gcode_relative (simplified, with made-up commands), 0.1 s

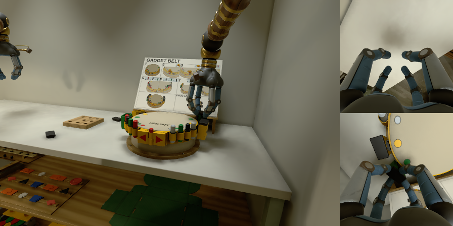R 606 -550 129, -3 4 -100, 90 43 -1, 48, tips 0 -33 178, 23 0 178, 0 34 177, -22 0 178. L 641 517 217, 0 0 -100, 0 -100 0, 50, tips 0 35 179, 34 0 178, 0 -35 179, -35 0 179. Base. Camera -138 -578 303, 95 21 -25, 23 -97 4

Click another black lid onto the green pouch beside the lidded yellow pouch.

T1 G91 G1 X0.2 Y0.0 Z-2.3 A0.0 B0.0 C0.0 S33.0
T1 M100 (thumb) 0.0 -5.1 2.2
T1 M100 (index) 7.6 -0.1 4.4
T1 M100 (middle) 0.0 7.8 3.7
T1 M100 (ring) -7.4 -0.1 4.4
T2 G91 G1 X0.0 Y0.0 Z0.0 A0.0 B0.0 C0.0 S49.9
